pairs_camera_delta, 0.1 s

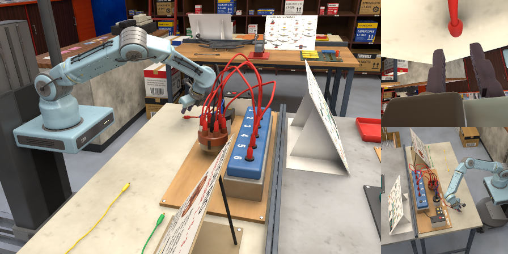R -7 -82 1408, -34 64 69, -68 34 -65, 29. Base. Camera 575, -3 -90 -43

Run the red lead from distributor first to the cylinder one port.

position x=+0 y=+3 z=+1 rotation rx=-0.2 ry=-0.1 rz=-0.1 | base forward=+0 left=+0 turn_left=+0.0
